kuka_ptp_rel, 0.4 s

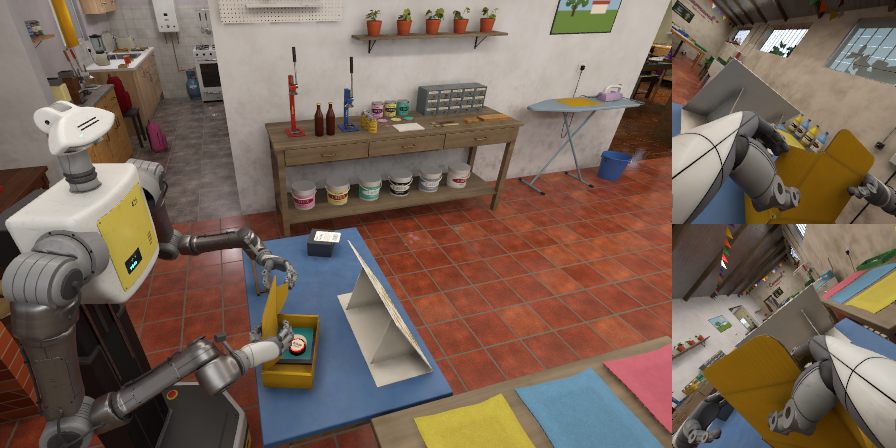R joints -10 15 -19 127 52 -44 42, 471 -47 967, 2 96 -28, 100 -2 0, 55, tips 13 15 134, 25 86 136, 6 87 136, -11 86 131. L joints -14 21 -2 120 93 -46 6, 461 155 953, 4 -98 -20, -98 0 -19, 55, tips 13 -15 134, 25 -84 135, 6 -89 136, -11 -87 132. Torso joints 833. Base. Camera 646 -816 1821, 2 84 -54, 100 -2 0

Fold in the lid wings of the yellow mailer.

R: PTP_REL {A1 -0.01, A2 -0.04, A3 -0.03, A4 0.02, A5 -0.08, A6 -0.02, A7 0.02}
R: GRIP(55.3)
R: SET_ring({ring_x -1.0, ring_y 1.1, ring_z 0.1})
L: PTP_REL {A1 6.92, A2 -0.87, A3 4.47, A4 -14.19, A5 17.86, A6 -14.76, A7 -21.59}
L: GRIP(55.2)
L: SET_index({index_x -0.4, index_y -2.8, index_z -0.6})
L: SET_middle({middle_x 0.1, middle_y 1.0, middle_z -1.1})
